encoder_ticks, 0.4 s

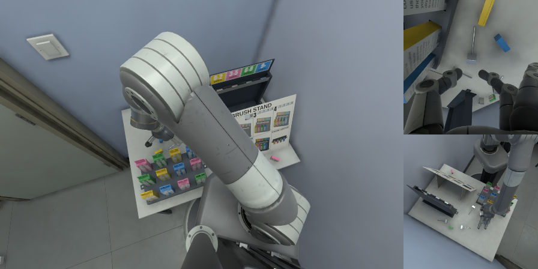R joints -69 41 -5 113 -35 39 19, 330 396 86, 23 -19 -95, 53 85 -4, 36, tips 0 -31 176, 30 122 159, 0 28 178, -30 122 159. Torso joints 834. Base. Head 14 64. Camera 0 172 881, 42 10 -90, 24 -97 0
1259,2516,1995,3329,1644,2491,2266,36,0,-31,176,30,122,159,0,28,178,-30,122,159,834,0,0,2048,2207,2779

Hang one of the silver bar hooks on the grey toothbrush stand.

1254,2543,1991,3323,1647,2471,2288,35,0,-31,176,30,126,156,0,28,178,-30,126,156,834,0,0,2048,2206,2779
